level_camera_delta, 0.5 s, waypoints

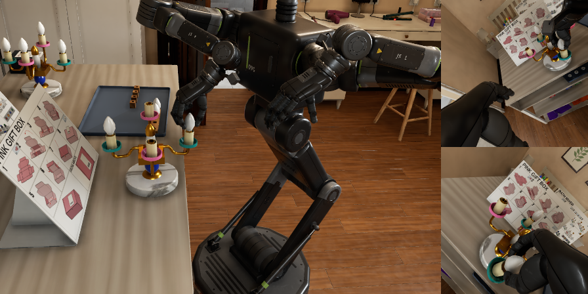R -59 590 1083, -3 100 0, -94 -3 -35, 25, tips 16 26 124, 24 66 125, 6 67 126, -10 43 56, -22 42 51. L 196 469 900, 0 100 0, 97 0 23, 96, tips 15 12 123, 21 -106 124, 4 -106 125, -13 -107 122, -28 -104 102. Base. Camera 1652, 3 52 85, 100 -5 0

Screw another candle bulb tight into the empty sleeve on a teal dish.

R501499500501483499505t500497500i500503500m500503500r500500500l501499501 L500500499500500500500 B500500500
